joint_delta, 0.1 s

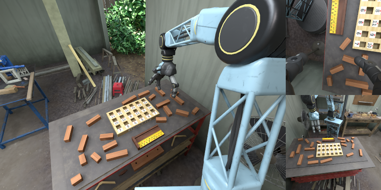R joints 8 20 17 95 -5 80 -22, 631 53 338, -25 -1 -97, 82 53 -22, 102, tips 0 -68 176, 30 125 157, 0 58 178, -30 125 157. Torso joints 492. Base. Camera 24 202 823, 76 -1 -65, -2 -100 0

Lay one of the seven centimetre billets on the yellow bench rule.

R504509444482525503683482t500509500i500500501m500489500r500500501 B500500500
